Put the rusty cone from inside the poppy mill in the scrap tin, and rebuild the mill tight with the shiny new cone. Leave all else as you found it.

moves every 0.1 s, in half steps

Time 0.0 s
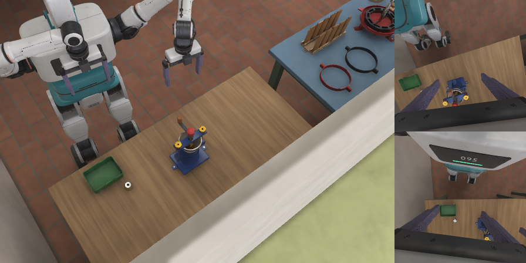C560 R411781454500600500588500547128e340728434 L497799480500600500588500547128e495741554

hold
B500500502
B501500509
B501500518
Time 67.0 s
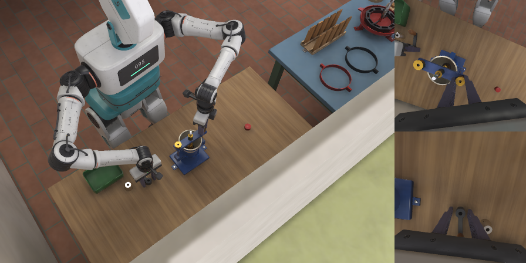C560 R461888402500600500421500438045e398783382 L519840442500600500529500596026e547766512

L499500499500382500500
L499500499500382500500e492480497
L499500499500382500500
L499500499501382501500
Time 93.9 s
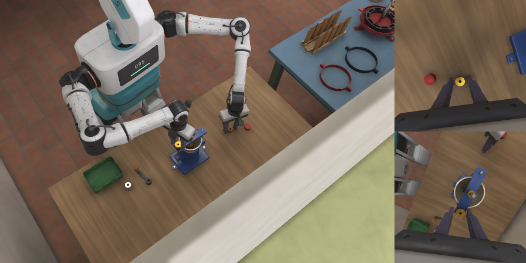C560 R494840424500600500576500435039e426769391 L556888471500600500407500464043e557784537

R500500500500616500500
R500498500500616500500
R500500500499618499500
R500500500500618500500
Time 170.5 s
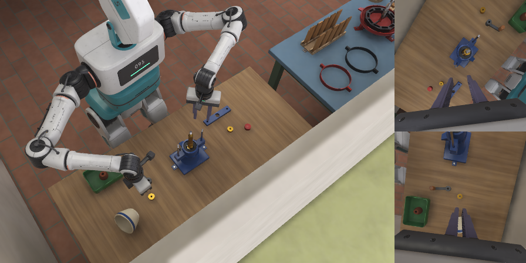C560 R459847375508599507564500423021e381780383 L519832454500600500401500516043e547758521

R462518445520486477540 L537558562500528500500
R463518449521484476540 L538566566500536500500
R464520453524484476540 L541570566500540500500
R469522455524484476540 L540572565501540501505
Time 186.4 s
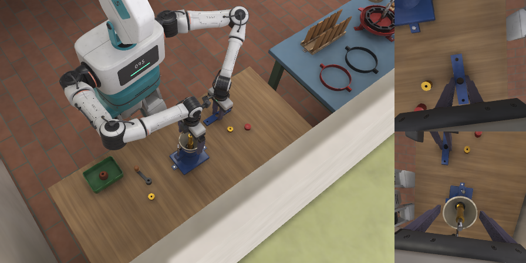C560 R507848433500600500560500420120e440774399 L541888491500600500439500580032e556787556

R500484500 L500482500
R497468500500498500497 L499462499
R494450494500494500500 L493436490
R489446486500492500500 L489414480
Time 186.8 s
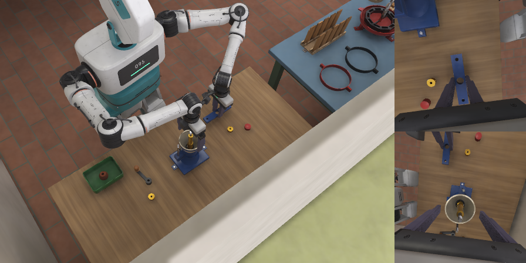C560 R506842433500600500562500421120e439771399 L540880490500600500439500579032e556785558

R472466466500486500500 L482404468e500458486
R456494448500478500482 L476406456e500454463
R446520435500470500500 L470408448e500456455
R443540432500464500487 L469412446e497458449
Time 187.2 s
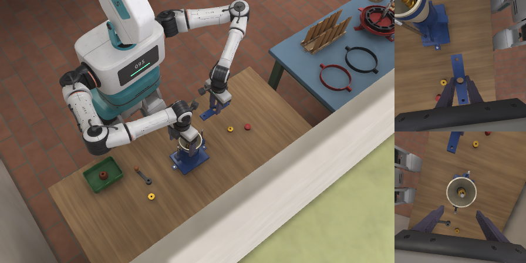C560 R496840420501600500576499435089e428770392 L534857480500600501439500580032e556775551

R443550432501462501500 L467416445e494458446
R446552432499458501487 L466418441e490458439
R446552435499456501500 L464418439e487458442
R445554437500456500488 L466420441e481458439
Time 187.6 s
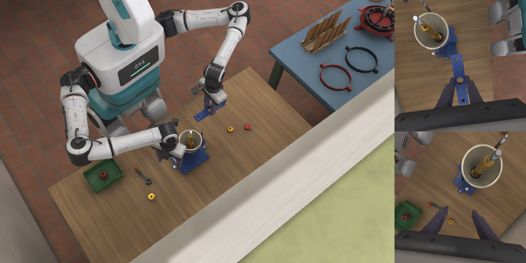C560 R484852406500600500593500462063e414778385 L526839467500600501439499579032e554766538

R446554435500456500500 L466420441e477458441
R446556435499458501489 L464418439e473458442
R449556435499462501500 L464418439e470460442
R450558439500464500494 L466420441e466462444
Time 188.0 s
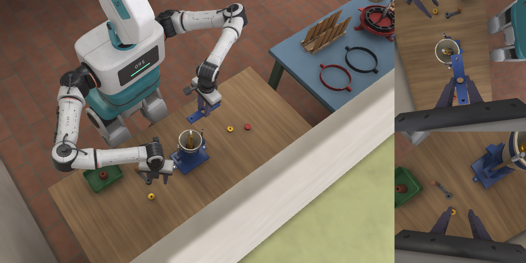C560 R472864391500600500600500492044e400784382 L519822454500600501439499579032e548757525

R456560448500470500500 L464420439499502499500e462464442
R465556456500478500500 L463422438e456464442
R479542473500486500500 L463432438e452470441
R490528487497492500500 L464450436e453480442
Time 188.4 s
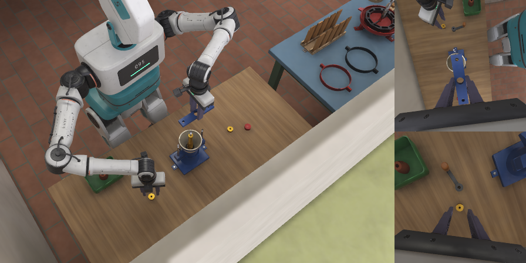C560 R466875383500600501600500508044e393789382 L510806440500600501440500580032e538749511

R497514497 L470488448e466494452
L480528463e484510468
R501498501500500500500 L491566480e504528482
L496588493e517536491
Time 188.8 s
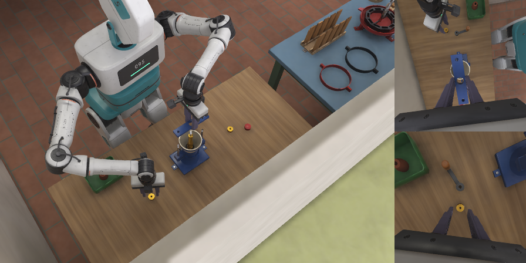C560 R466877383500600500600500508044e393789382 L507812433501600501440500580032e534751503

L500592500e520536497
R500500500 L501582501e517534497
L500560500e511526497
L500536500e506514497
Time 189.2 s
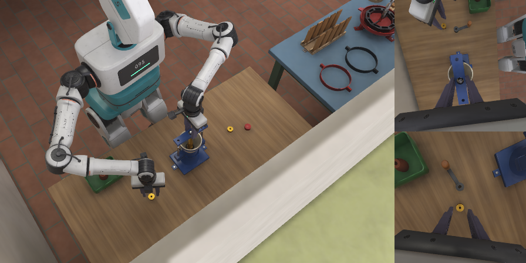C560 R466876383500600500600500508044e393789382 L507831433500600500440500580032e537759501

L499514501
hold
hold
hold
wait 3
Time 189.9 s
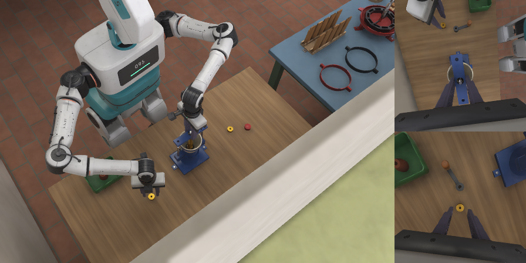C560 R466876383500600500600500508044e393789382 L506833433500600500440500580032e537759501

R500514500 L501504501
R500530500 L501510501
R500542500 L501514501
R499546501 L500514500
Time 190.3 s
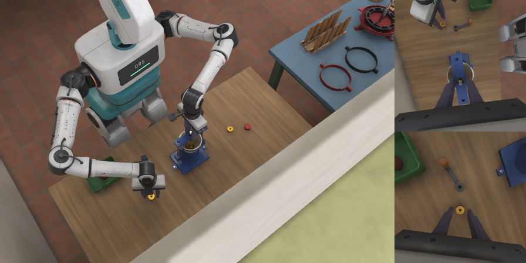C560 R466884383500600500600500508044e394792382 L507835433500600500440500580032e538760501

R500536500 L500514500
R500522500 L500514500
R500510500 L499512501
L499512501
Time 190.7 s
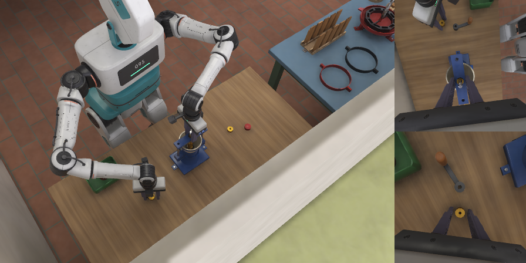C560 R466888383500600500600500508044e395794382 L507839433501600500440500580032e538762501

hold
L500500500
hold
hold
L500508500
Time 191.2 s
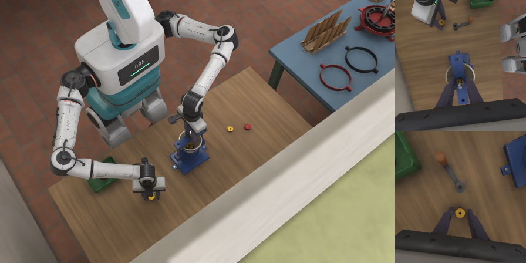C560 R466888383500600500600500508044e395794382 L507840433500600500440500580032e538763501

L500518500
L500520500
R500500500500500500460 L500516500500500500518
R500500500500500500460
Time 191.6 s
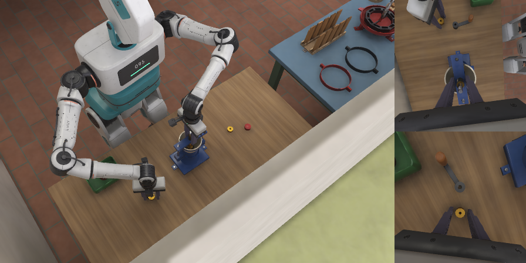C560 R466888383500600500600500508044e395794382 L507844433500600500440500580032e539765500

R500500500500500500460
hold
hold
R500500500500500500473
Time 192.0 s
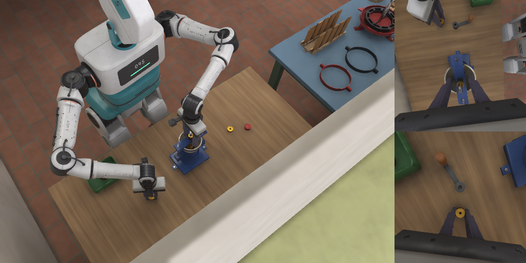C560 R466888383500600500600500508026e395794382 L507844433500600500440500580050e539765500

R500498500 L500498500
R500484500 L500482500
R503464503500498500500 L501462501
R510440516500488500500 L504440504500496500500
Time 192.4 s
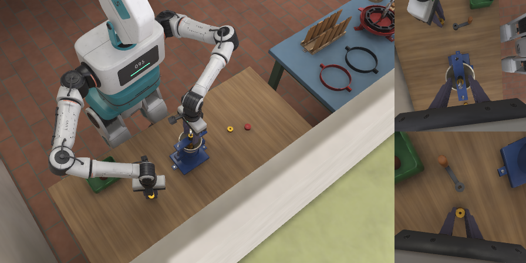C560 R466883384500600500599500510026e394793382 L507838433500600500440500580050e539763501

R520422528500480500500e508460497 L510430507500490500500
R527416538500472500500 L530450524500482500500
R533416547501464501500 L551482542500472500500e526484554
R536418552501460501500 L569514555500460500500e536496566
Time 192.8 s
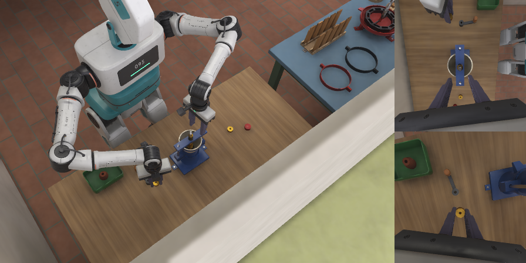C560 R472864393500600500594500534026e398785382 L515830440500600500427500568050e541758508

R537418554500458500500 L577536559500452500497e538510569
R537420554500454500500 L578550561500444500500e537518568
R537420554501454501500 L575556558500440500500e531520565
R538420555501454501500 L575558558500440500500
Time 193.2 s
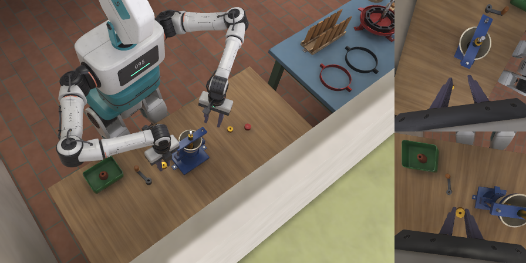C560 R480846405500600500577500564026e407777384 L532841453500600499405500531047e549761524

R538420555500456500500 L572558558500438500500
R538422555500458500500 L571562556501440499500
R538424555500462500500 L569566555501442499497
R536434552500470500500 L564572549500446500500
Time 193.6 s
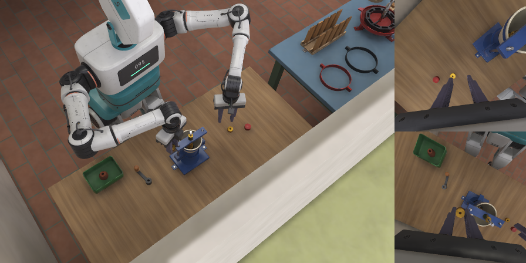C560 R489829417500600500554500584026e418769388 L548855465500600500401500485044e554768537

R533448547500478500500 L555580544500454500500
R524476532500486500500 L540584531501464499500e507528513
R514498520501492499500 L524580518501474499500
R506506508 L511560506
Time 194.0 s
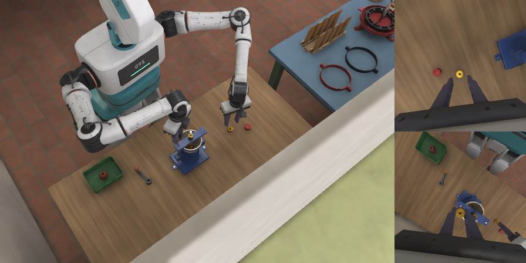C560 R493825423500600500545500589026e426766392 L556873471500600501408500461044e556775540

L503536500
L500516500499500499500
hold
hold
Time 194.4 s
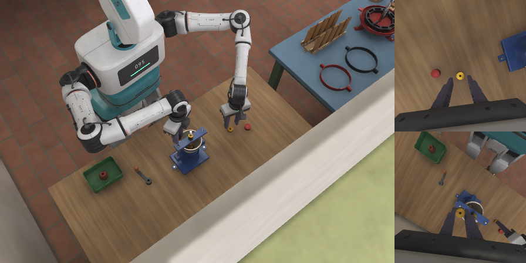C560 R494825424501600500545500589026e426766392 L556876471500600500408500461044e556777540

hold
hold
R501514499 L500514497
R503530497e501506499 L500530497
R501546499 L500544500
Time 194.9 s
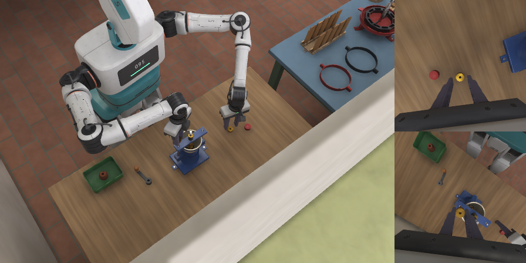C560 R494829423500600500545500589026e426767392 L556881471500600500408500461044e556779538

R501554501 L501546499
R501546501 L500536500
R500530500 L500522500
R500520500 L500510500
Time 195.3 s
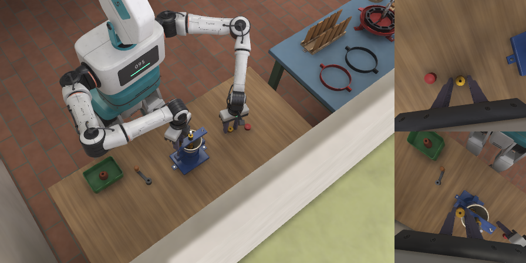C560 R494838423501600500545500589026e426771391 L556888471500600500408500461044e557783536

R500516500
R500510500
R500504500
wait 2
R500504500500548500500
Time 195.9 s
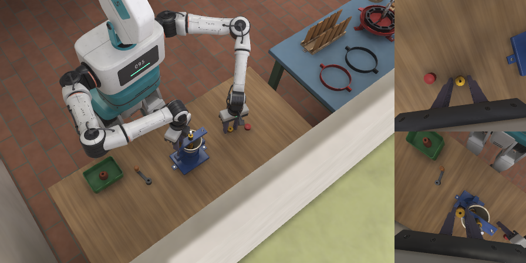C560 R494839423501600500545500589026e426772390 L556888471500600500408500461044e557783536

R500504500500598500500
R500504500500616500500e501486504
R500504500500616500500
R500504500500616500500
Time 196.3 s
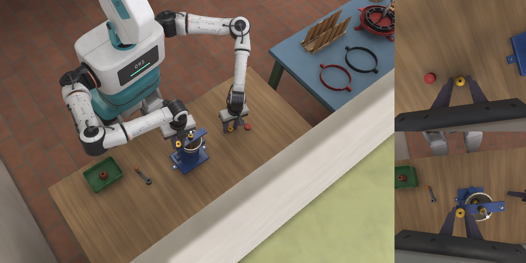C560 R494839423500600500596500530026e426770391 L556888471500600500408500461044e557783536

R500504500500616500500e499482504
R500504500500616500500
R500504500500616500500
R503504500501618499500
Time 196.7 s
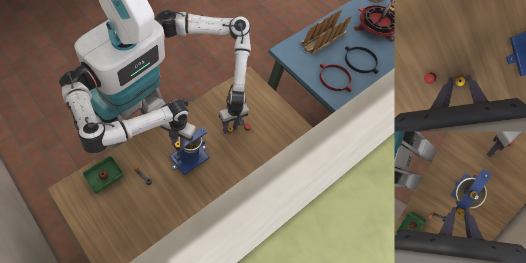C560 R494839423500600500584500446026e426766392 L556888471500600500408500461044e557783536

R503504500501618499500e500482506
R503504500500616500500
R503504500500616500500
R501504499501616499500
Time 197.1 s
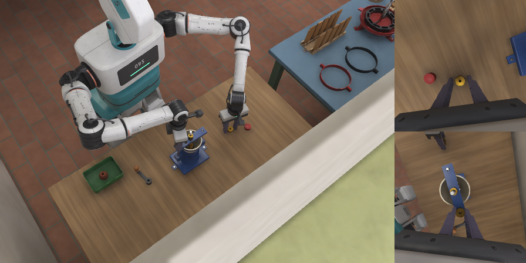C560 R494840423500600500511500401026e426763393 L556888471500600500408500461044e557783536

R501504499501616499500e499476510
R501504499500618500500
R501504499500618500500
R501504499500616500500
